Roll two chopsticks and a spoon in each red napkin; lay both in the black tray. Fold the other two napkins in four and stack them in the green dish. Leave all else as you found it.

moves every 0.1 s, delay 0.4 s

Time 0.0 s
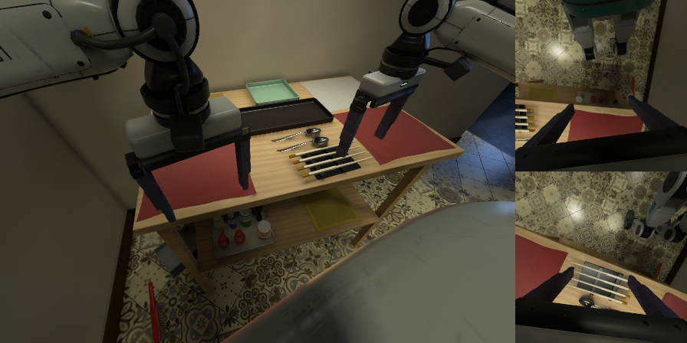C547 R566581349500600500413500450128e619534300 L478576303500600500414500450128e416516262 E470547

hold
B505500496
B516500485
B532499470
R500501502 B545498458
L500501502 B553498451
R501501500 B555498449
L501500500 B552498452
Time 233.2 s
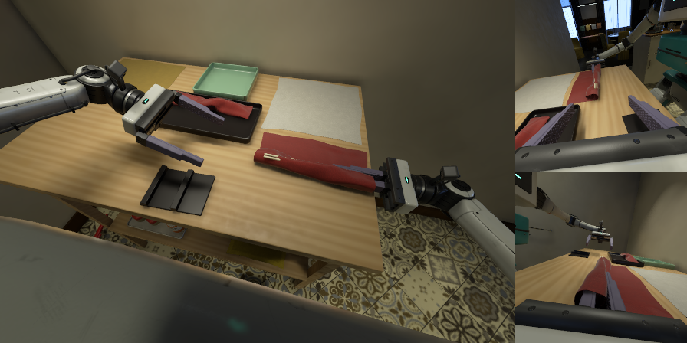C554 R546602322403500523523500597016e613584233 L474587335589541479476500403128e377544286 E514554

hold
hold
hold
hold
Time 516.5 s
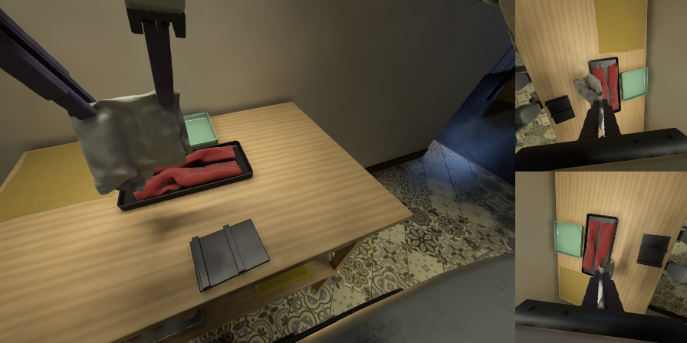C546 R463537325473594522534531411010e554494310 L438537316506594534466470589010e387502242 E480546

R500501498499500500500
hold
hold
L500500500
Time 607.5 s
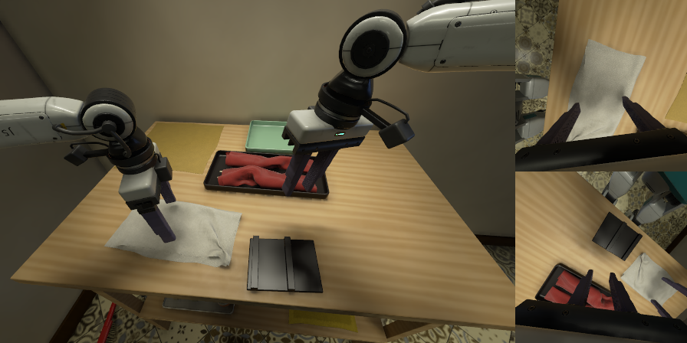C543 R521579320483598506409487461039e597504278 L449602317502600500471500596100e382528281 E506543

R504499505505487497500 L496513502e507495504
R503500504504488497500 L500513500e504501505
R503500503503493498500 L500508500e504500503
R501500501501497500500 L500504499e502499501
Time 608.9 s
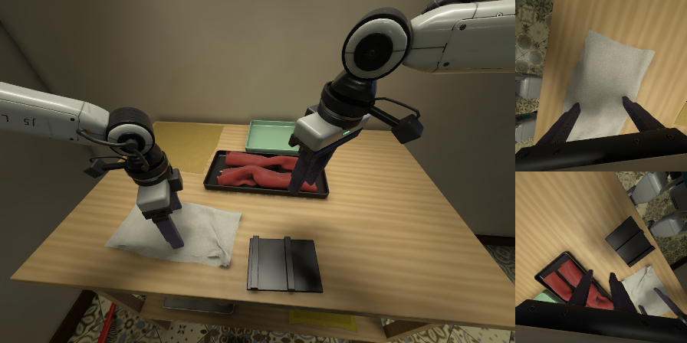C543 R523579323486598511422496438039e598505278 L450610318499600500469499595100e394506284 E506543

L500503500500502500500
L500503500500505500500
L500503500500506500500
L500503500500507500500
L499503500500509500500
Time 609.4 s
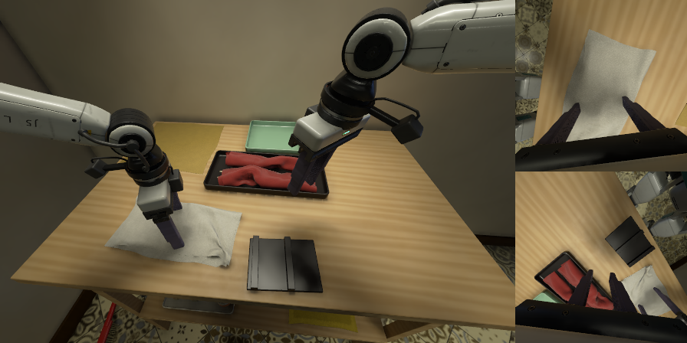C543 R523579323486598511422496438039e598505278 L451610318500600500469500595100e394507285 E506543

L499503500500510500500
L500503500500511500500
L500503500500512500500
L499503501500514500500
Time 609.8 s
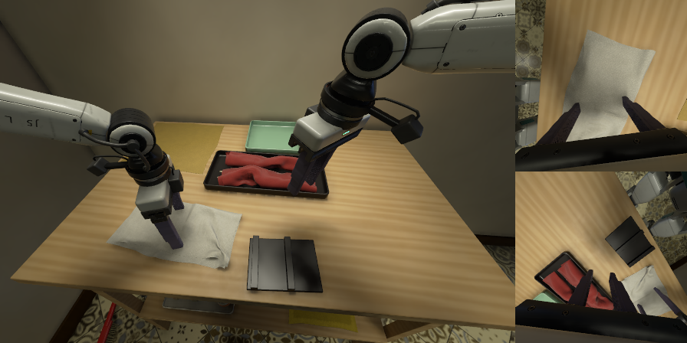C543 R523579323486598511422496438039e598505278 L451610318500600500478500598100e393507285 E506543

L499503501500515500500
L500503500501516500500
L500502500501517501500
L499503500500517501500
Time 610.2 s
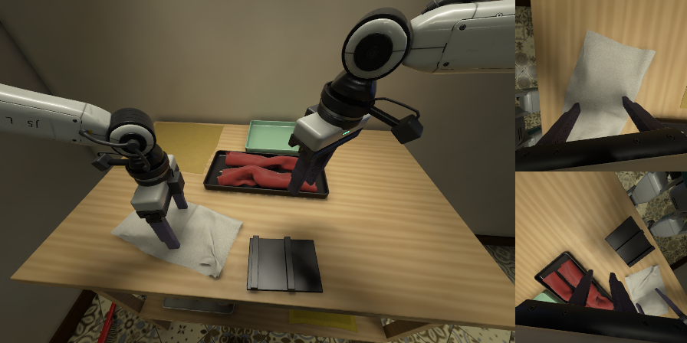C543 R523579323486598511422496438039e598505278 L451610318500600500495500600100e393508285 E506543

L500503501500517500500
L500502501500516500500
L499502501500515500500
L500503501501514500500
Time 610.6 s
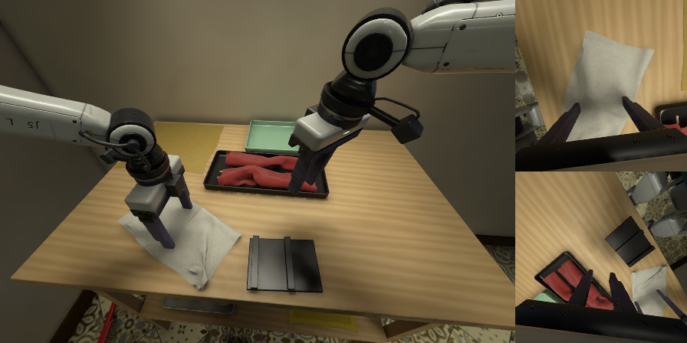C543 R523579323486598511422496438039e598505278 L451610318500600500518500598100e393509285 E506543

L500503500500513500500
L500503500500512500500
L500502501500511500500
L500502500500509500500
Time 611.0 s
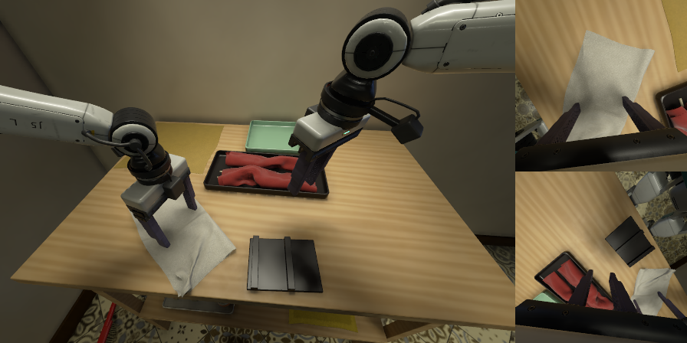C543 R523579323486598511422496438039e598505278 L451610319500600500539500592100e392510285 E506543

L500503500500508500500
L500503500500507500500
L499503501500506500500
hold
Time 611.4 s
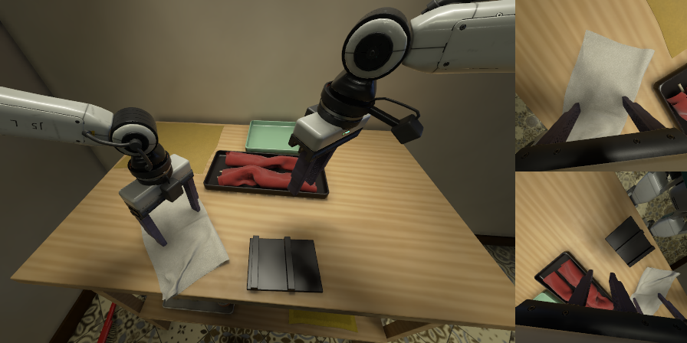C543 R523579323486598511422496438039e598505278 L452610319500600500554500584100e392511285 E506543

hold
L500502500
R498500501500498500500 L500499499
R495501501500496500500 L499495499500501500497e494504497
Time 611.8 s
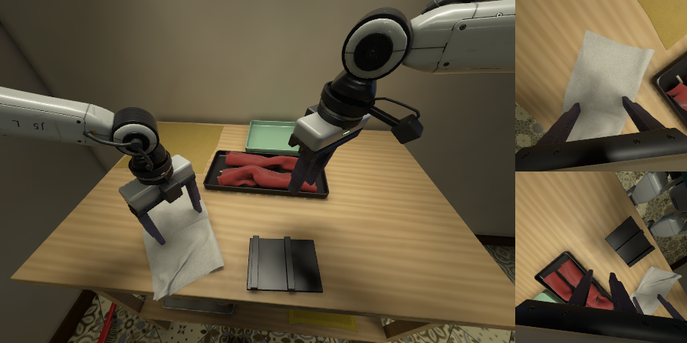C543 R523579323486598511422496438039e598505278 L452610319500600500561500579100e392511286 E506543

R491502500500493500500 L498490499500499499500e490508495
R487503500501490500500 L496487499500497499490e488509493
R486503501501488500500 L494490497500494499491e487511492
R486503501501487500500 L491494496500492499486e485512490
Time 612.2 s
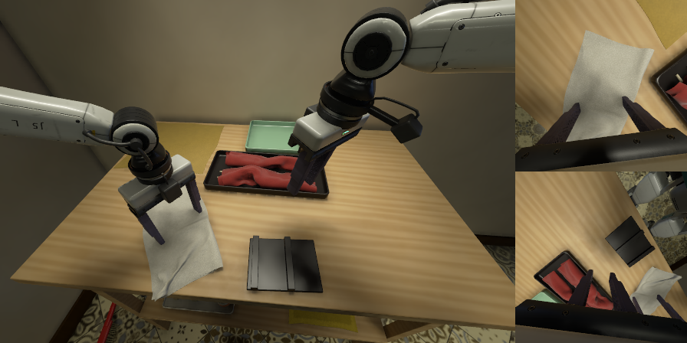C543 R522579323485598511423496436039e597505278 L452609318500600500562500579100e391512285 E506543

R485503501501487500500 L490496496500490499500e487509490
R485503501501487500500 L490497495499490499488
R485503501501487500500 L490498495499490499500
R486503501501487500500 L489498495499490499492
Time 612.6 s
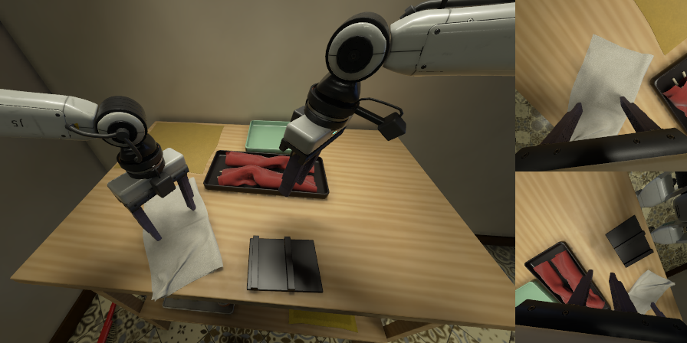C543 R517580323484598509436496424039e593506281 L449605317501600500555499583090e385516281 E506543

R485503500500487500500 L489498495499490499500
R486503501501488500503e487502506 L489498495499490499494
R486504501501488499500e488501505 L490498495500490499500
R486503501501487500500e487503506 L490498494500490499493
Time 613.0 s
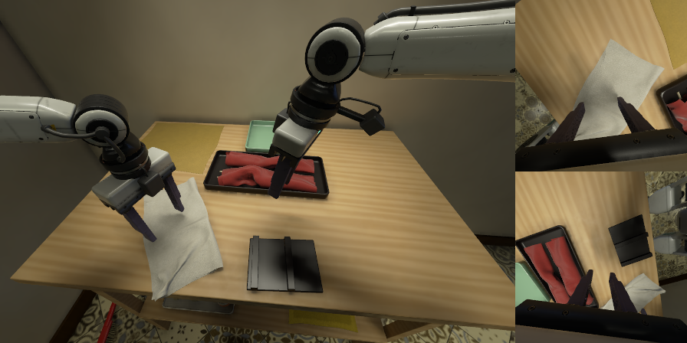C543 R511582323483598507450497414039e590508284 L445604316503600500543499590072e382518278 E506543

R485503500500487500500 L489498495499490499500
R485503500501487500500 L489498496499490499494
R486503501501488500500 L490498496499490499500
R486503501501488500500 L491499496500490499497
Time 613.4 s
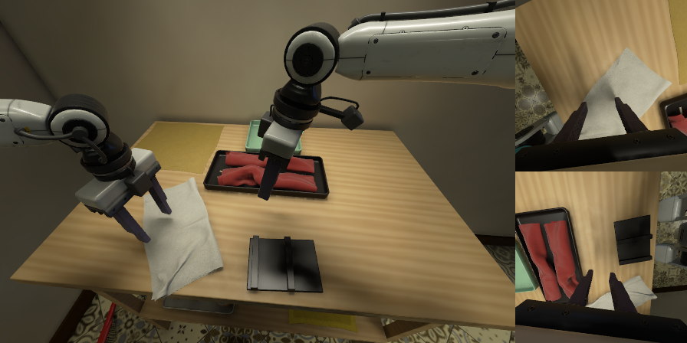C543 R505583324482598504467498406042e584510287 L441603313505600500529499596059e377520272 E506543

R485504501501487500500 L494499497500490500500
R483505501501487500500 L497500498500490500500
R480507501500488500500 L500501500500490500500
R478510501500488499500 L502502501500490500497
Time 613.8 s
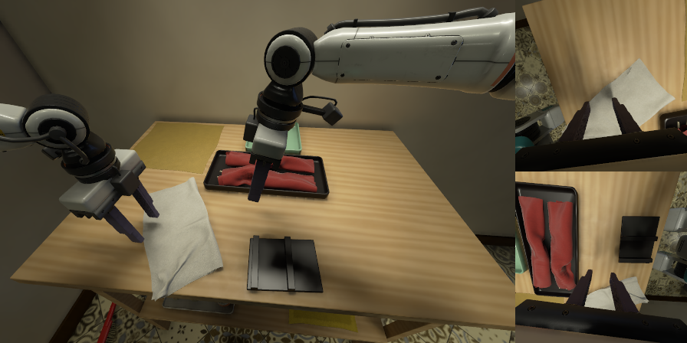C543 R498584324482598501488499401042e577513290 L436602311507600500512499599050e372523265 E506543

R475513501501487499500 L504503502499490500500
R472514502501487500500e470510505 L504503502500490500500
R471515502501488500500e470510503 L504503502500490500500
R472515502501488500500e468513503 L504503501500490500497
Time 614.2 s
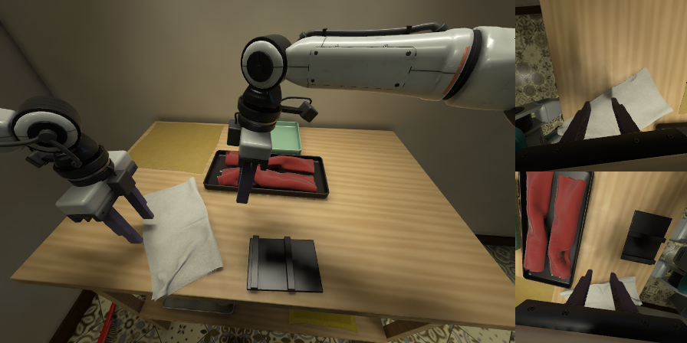C543 R489587324483598498508499400042e569517293 L435602311507600501497499600047e372524265 E506543

R473515502500488500500e468514501 L504502502500490500500
R473516502500488500500e467513499 L504502502500491500500
R475518500501491500500e471513498 L504503502500491499500
R479518499501494500500 L504503502500491499500
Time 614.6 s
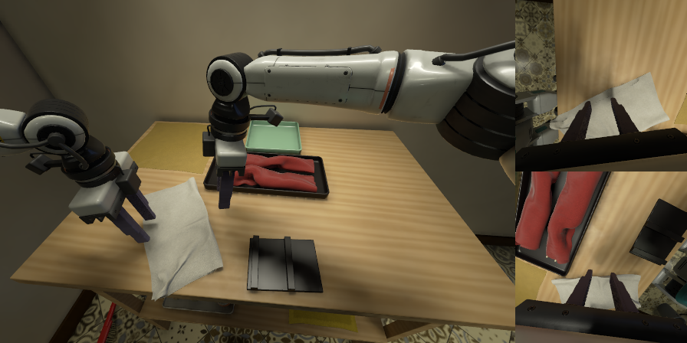C543 R477594325484599495527500404042e555522295 L437603312507600502482499598044e373523267 E506543

R487514499501497500500 L503502501500493500500
R493510499 L502500501500496500500
R497505499 L501500500500498500500
hold
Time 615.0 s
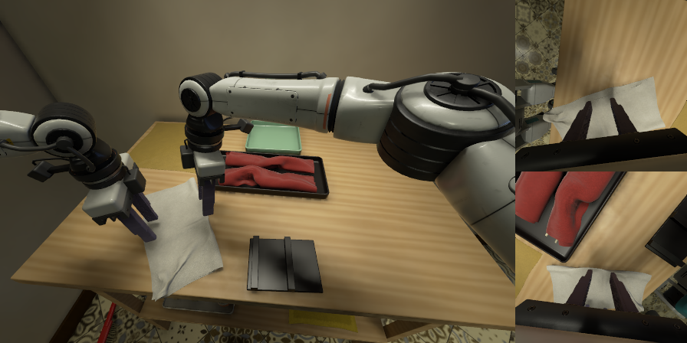C543 R467600325485599493539499408042e544526294 L439605312507600503469500595044e374522268 E506543

hold
hold
R500502500 L500502500
R499505500 L500504500
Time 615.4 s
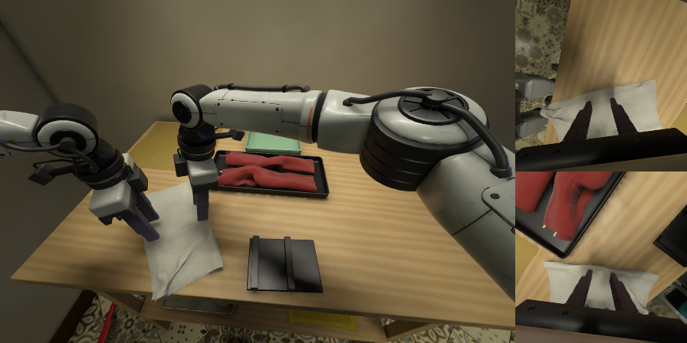C543 R464604324485599493541500409042e540530293 L439605313507600503464500593044e374522269 E506543

R498508500499500501500 L500506500500499500500
R498509500 L501508500
R499508501500500501500 L501507499500499500500
R499506501 L500505499499499500500
Le500504501
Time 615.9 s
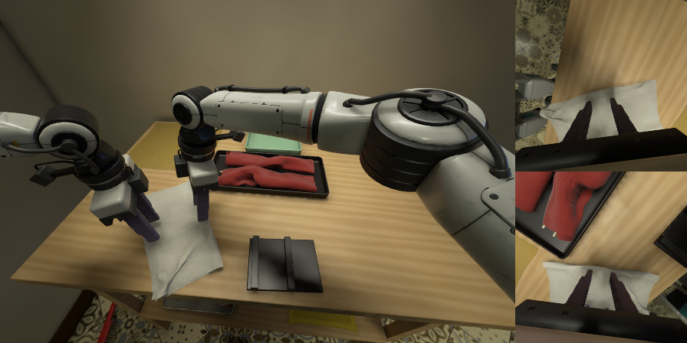C543 R464605324485599493541500409042e540531294 L439606313507600503464500593044e374523269 E506543

L500501501500500500500
hold
hold
hold
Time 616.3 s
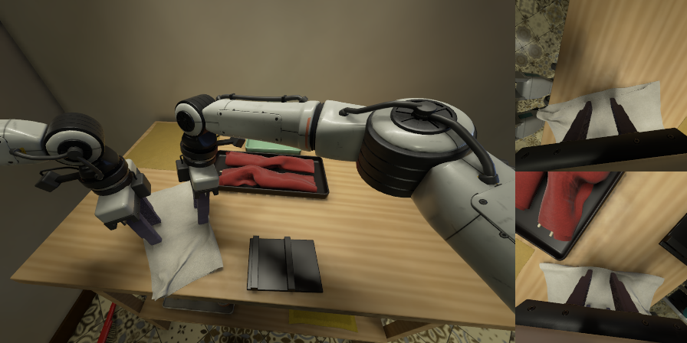C543 R464608325484598493541500409042e540533294 L439608312506600503462500593044e375523270 E506543

R500501499 L501501500
R500502499 L501501500500499500500
R500503499499500501500 L500502500
L500502500500500500497
R499501500
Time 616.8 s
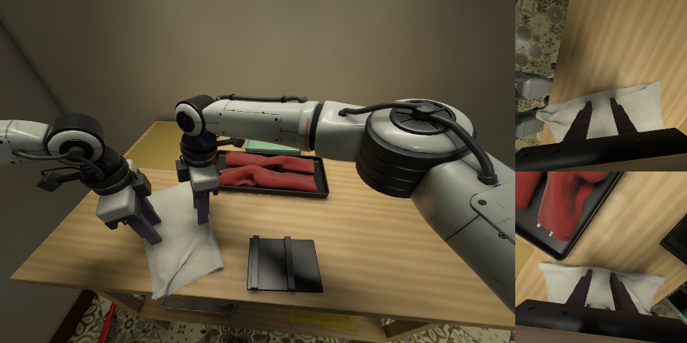C543 R464608325484598493541500409042e540533294 L440609313507600503462500593044e375524270 E506543

hold
L500500500500500500508
hold
hold
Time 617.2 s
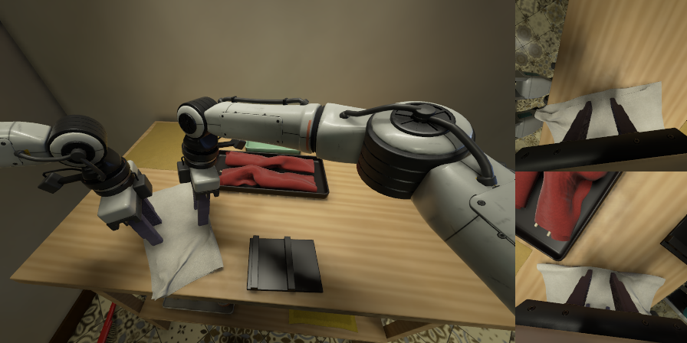C543 R463609324483598492541500409042e540533294 L440609313507600502462500592044e375524270 E506543

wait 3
R500501500 L500501500
R500503500 L500503500
R500505500 L500505500
R499506500 L500505500
R499506500 L500506500
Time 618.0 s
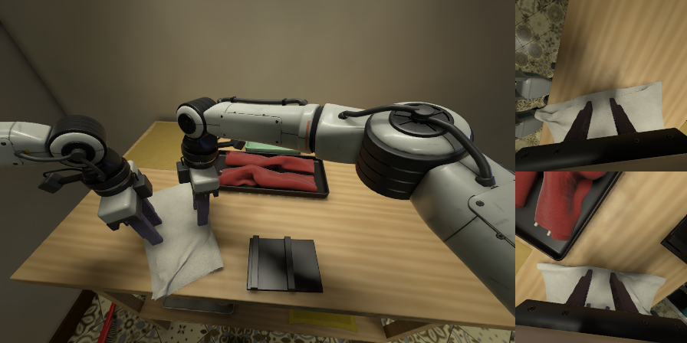C543 R463609324483598492541500409042e540534294 L440609313507600502462500592042e375524270 E506543

hold
L500505500
R499506500500500500500
hold
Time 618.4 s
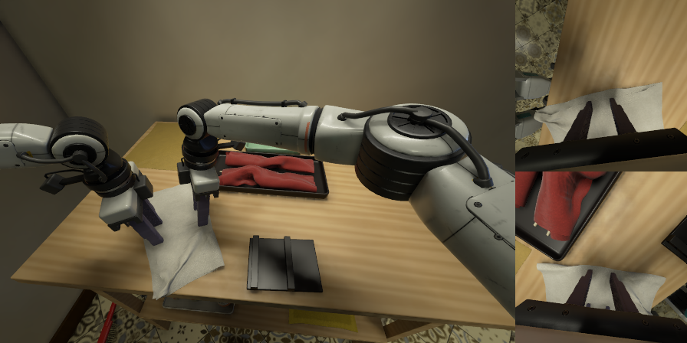C543 R463610325483598492541500409042e540534294 L440610313506600503462500592042e375524271 E506543

hold
R499506500500500500490 L500505500500500499490
R499505500500500500490 L500504500500500499490
R499505500500500500490 L500504500500500500490
hold
L500505500
R500505500 L500505500500500499503
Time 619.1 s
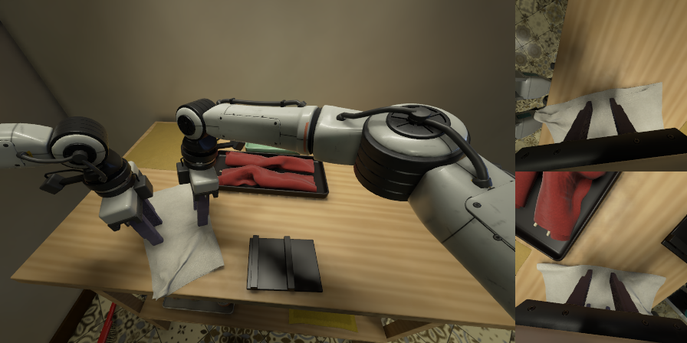C543 R463610325483598493541500409042e540534294 L440610313506600503462500592042e375524271 E506543

R500505500500500500494 L500504500500500499494
L500505499499500500490
L500505500499500500490
L500504500500500500490
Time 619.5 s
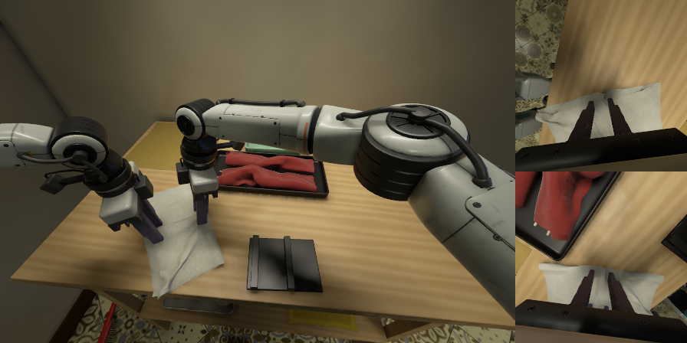C543 R463610325483598493540500409032e539534294 L440610313506600503462499593035e375524271 E506543

R500505500500500500490 L499505499500500500494
R500504500500500500490
R500504501500500500503 L499505499499500499490
R500505501
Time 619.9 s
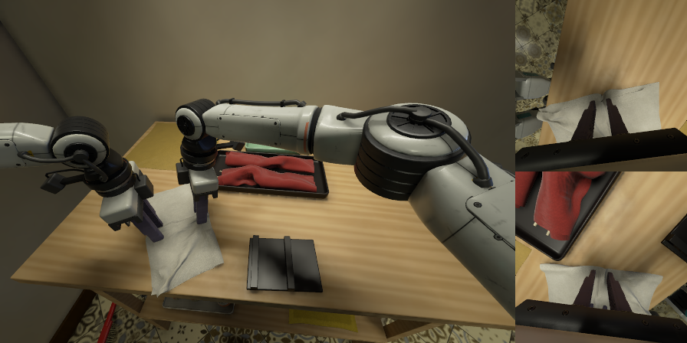C543 R463610325483598493540500409027e540534294 L440610313506600503462499593025e375524271 E506543

L499505499499499500509
hold
hold
hold
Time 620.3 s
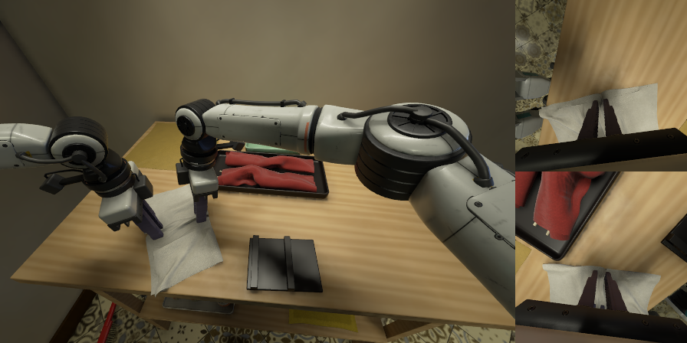C543 R463610324483598493540500408018e540534294 L440610313507600503462500593012e374525270 E506543

R500505500500499500490 L499504499500500500490
R500505500500499500490 L499504499500500500490
R500505500500500500490 L500505500499500500490
hold
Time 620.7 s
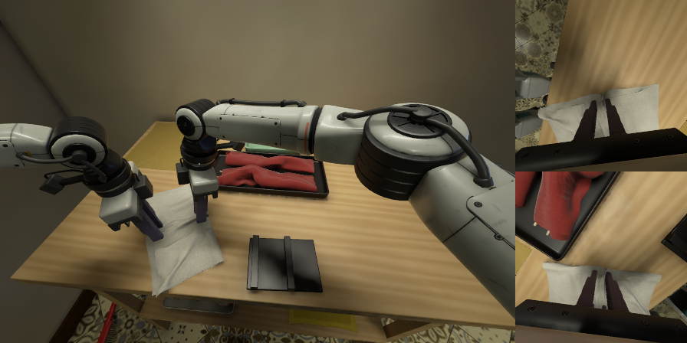C543 R463610324483598493540500408021e540534294 L440610313507600503461500592021e375524271 E506543

hold
L499504499
R500505501499500500495 L499504499500500500496
hold
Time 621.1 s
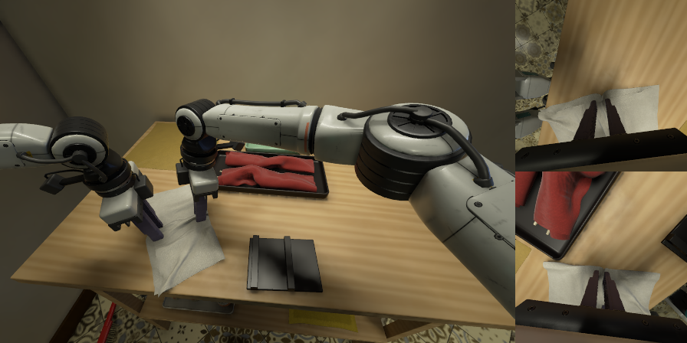C543 R463610324483598493541500409012e540534294 L440610313506600503461500592016e375524271 E506543

L499505499499500500496
hold
L499504499
hold
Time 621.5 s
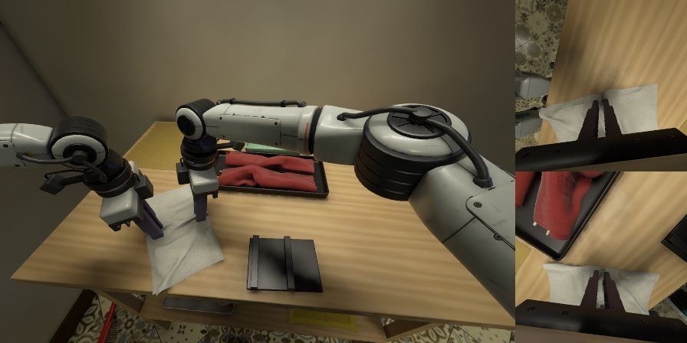C543 R463610324483598492540500409012e540534294 L440610313506600504461499592009e375524271 E506543

R501505500500500499495
R501505500500500499495
hold
R500506500500500500500
hold
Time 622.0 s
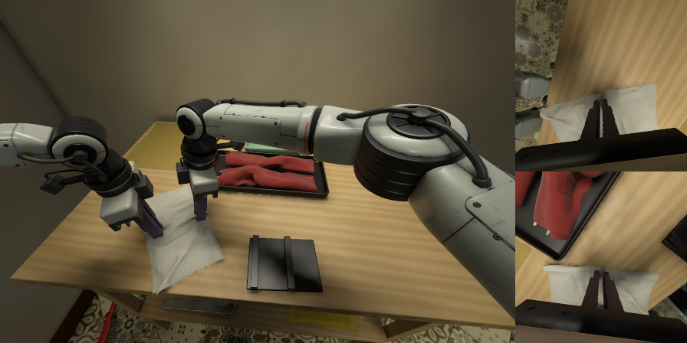C543 R463610324483598492540500409009e540534294 L440610313506600503461499592007e375524271 E506543

R501505500 L499505499499500500495
hold
hold
L499504499
hold
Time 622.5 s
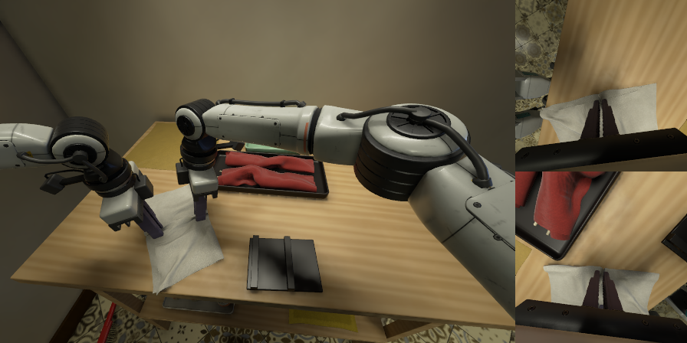C543 R463610324483598493540500408009e540534294 L440610313506600503462499592007e375524271 E506543

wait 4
R501502500 L499501499e502490500
R501499500 L499498499500500499500e501493498
R501492500 L499491500e497501495
R501485500 L499484500500499499500
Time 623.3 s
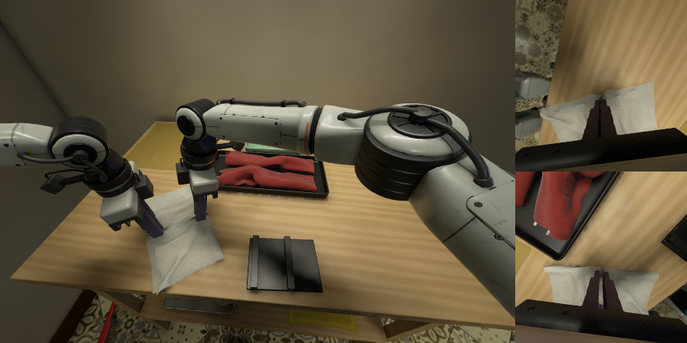C543 R463610324483598493540500408008e540534294 L440610313506600503462499592002e375524271 E506543

R501480500 L500480501
R501479499500500499500 L500479501500499499500
R502479499500501499500 L500479501500500499500
R502479499 L501480501
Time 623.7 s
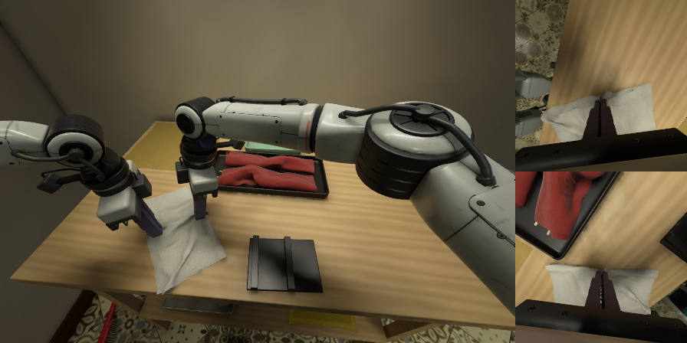C543 R463607324483598492540500409003e540532294 L440607313507600503461500592002e374523269 E506543

R503479500501501500500 L502480502501501500500
R503480500501502500500e504486499 L502480501501502500500
R504480500e505485498 L502480501501502499500
R504480500500502500500 L503480501
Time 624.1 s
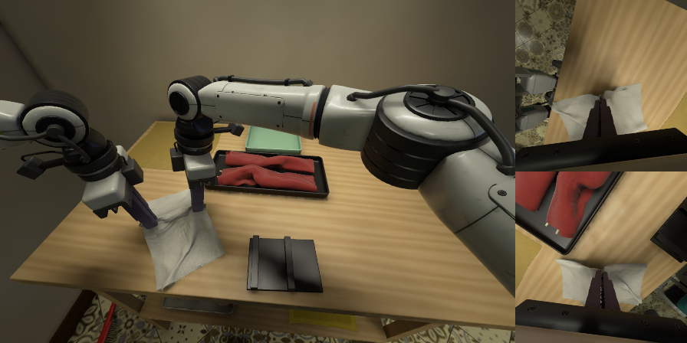C543 R464599324484598493540500408003e541528293 L440599313509600504461500592002e373522267 E506543

R504480500 L503480502500501499500
R505480500501502500500 L503480502501502500500
R507481500501503500500 L505481502502503500500
R509482500501504500500 L508482503502504500500
